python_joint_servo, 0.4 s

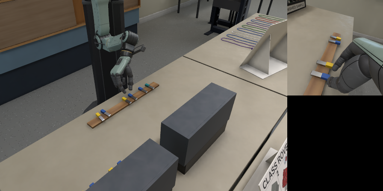R joints -30 -9 127 -34 -90 83, 492 110 49, 33 24 -92, 59 -80 0, 8, tips 20 37 149, 21 76 150, 8 52 90, -14 48 79. Torso joints 617. Base. Camera 1485 90 754, -79 9 -60, 11 99 0
arm.servo_j([-0.522, -0.165, 2.225, -0.598, -1.572, 1.443])
arm.gripper.move(0.008)
arm.move_thumb(0.020, 0.037, 0.149)
arm.move_index(0.021, 0.076, 0.150)
arm.move_middle(0.008, 0.052, 0.090)
arm.move_ring(-0.014, 0.048, 0.079)
torso.move(0.617)
base.move(0.000, 0.000, 0.000)

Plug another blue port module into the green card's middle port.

arm.servo_j([-0.528, -0.162, 2.153, -0.602, -1.517, 1.487])
arm.move_middle(0.008, 0.052, 0.089)
